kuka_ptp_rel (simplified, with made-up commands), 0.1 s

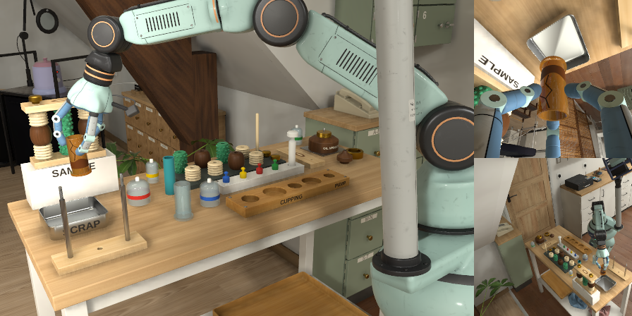R joints -45 45 50 -1 57 -75, 503 537 187, 21 33 -92, -51 84 19, 36, tips 0 -25 146, 22 12 146, -24 14 146. Torso joints 256. Base. Camera -492 788 482, 78 -53 -33, -56 -83 -1

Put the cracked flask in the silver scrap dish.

PTP_REL {A1 -0.55, A2 2.80, A3 -3.27, A4 -0.34, A5 0.83, A6 0.20}
GRIP(21.5)
